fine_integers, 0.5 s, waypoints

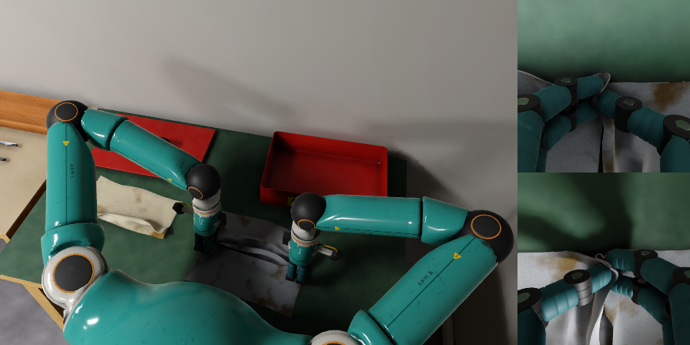R 357 -113 13, 0 0 -100, -100 0 0, 0, tips 0 -3 137, 12 11 142, -12 10 142. L 355 108 14, 0 0 -100, 100 0 0, 0, tips 0 3 138, 12 -9 143, -12 -10 143. Base. Camera -141 -179 924, 62 21 -75, 33 -94 1
35710,-11285,1257,-22197,22206,61,0,0,-279,13690,1152,1108,14205,-1152,1015,14226,35500,10839,1387,-22186,-22206,46,0,0,275,13847,1151,-851,14296,-1151,-987,14308,0,0,0

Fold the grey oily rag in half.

35842,-11289,1305,-22180,22207,36,0,0,1215,13173,1152,-641,13718,-1151,-668,13736,35556,10893,1292,-22124,-22228,26,0,0,-1135,13156,1152,624,13659,-1151,657,13663,-6,-3,0
